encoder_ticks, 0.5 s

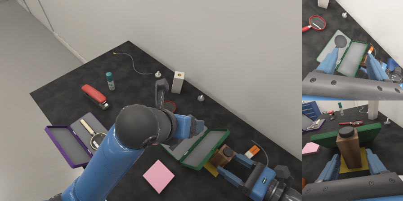R joints 9 38 49 70 -92 86, 663 -96 48, 10 94 -34, 99 -10 0, 64. L joints -16 23 120 0 -98 -142, 615 65 194, 68 -19 -71, 21 -87 44, 69. Torso joints 627. Base. Camera 371 9 619, 46 35 -82, 64 -77 3
2151,2479,2609,2844,1003,3028,64,1868,2313,3410,2047,931,436,69,627,0,0,2048

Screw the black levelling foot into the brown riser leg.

2216,2479,2740,2858,900,3131,83,1868,2312,3410,2047,931,436,69,627,0,0,2048
